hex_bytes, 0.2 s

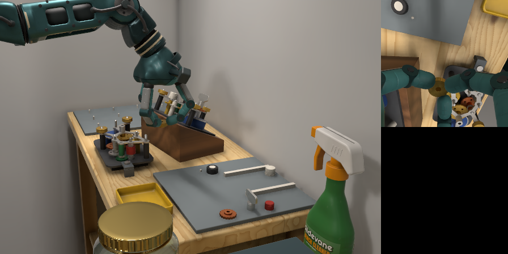R -62 281 830, 0 100 -1, -100 0 -9, 18, tips 0 -21 136, 8 5 136, -19 11 137. Base. Camera 379, 0 32 95, 100 -1 0

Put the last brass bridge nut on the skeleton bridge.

74A8E985880580171BF9E800800800800800800800800800800800800
